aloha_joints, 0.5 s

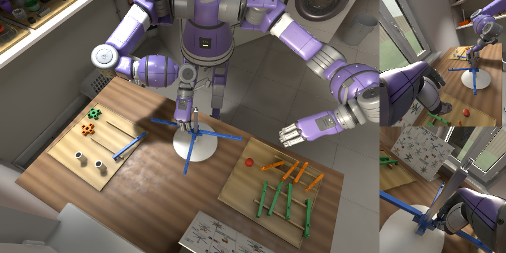R joints 94 31 -101 128 28 -92 110, 410 -25 136, 5 8 -100, 99 -12 4, 7, tips 15 35 124, 24 57 125, 7 57 125, -10 43 55. L joints 81 54 -30 71 104 -100 -42, 499 318 320, -16 -20 -97, -47 88 -11, 45, tips 15 -17 124, 21 -77 125, 4 -77 125, -12 -78 122. Torso joints 479. Base. Camera 871 60 918, -51 -8 -86, -15 99 -1
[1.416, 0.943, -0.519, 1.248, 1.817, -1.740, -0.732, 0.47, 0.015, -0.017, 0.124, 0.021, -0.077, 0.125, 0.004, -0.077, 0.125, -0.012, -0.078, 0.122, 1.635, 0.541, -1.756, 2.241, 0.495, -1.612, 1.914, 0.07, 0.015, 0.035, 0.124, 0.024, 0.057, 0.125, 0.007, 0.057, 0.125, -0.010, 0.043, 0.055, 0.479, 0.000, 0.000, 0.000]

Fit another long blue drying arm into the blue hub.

[1.419, 0.941, -0.520, 1.241, 1.815, -1.742, -0.735, 0.47, 0.015, -0.016, 0.124, 0.021, -0.076, 0.125, 0.004, -0.077, 0.125, -0.012, -0.077, 0.122, 1.603, 0.532, -1.773, 2.213, 0.459, -1.597, 1.920, 0.00, 0.018, 0.061, 0.113, 0.021, 0.044, 0.120, 0.005, 0.044, 0.119, -0.010, 0.043, 0.055, 0.479, 0.000, 0.000, 0.000]
